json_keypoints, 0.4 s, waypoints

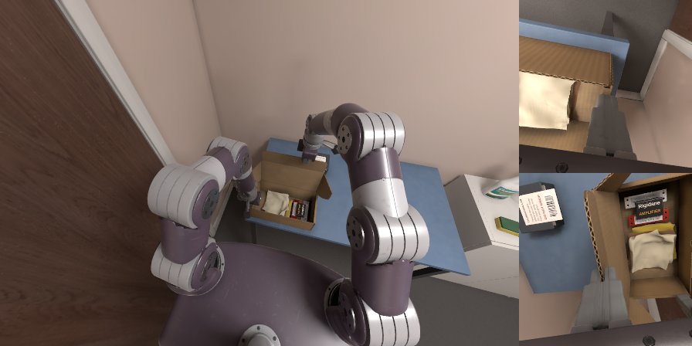R 549 -46 1127, 15 0 -99, -99 0 -15, 2. L 404 155 915, 18 0 -98, 1 100 0, 0. Base. Camera 11 17 1768, 55 14 -82, 24 -97 0
{"right": {"points": [530.8, -45.8, 1245.5, 559.6, -46.3, 1128.4, 537.8, -46.2, 1125.2]}, "left": {"points": [382.5, 155.0, 1033.0, 403.8, 165.2, 914.9, 403.7, 145.2, 914.9]}, "base": [0.0, 0.0, 0.000]}

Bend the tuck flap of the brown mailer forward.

{"right": {"points": [512.8, -45.4, 1243.0, 553.3, -46.4, 1129.4, 531.0, -46.4, 1123.8]}, "left": {"points": [382.5, 155.2, 1028.3, 403.8, 166.1, 910.2, 403.6, 144.6, 910.1]}, "base": [0.1, 0.0, 0.000]}
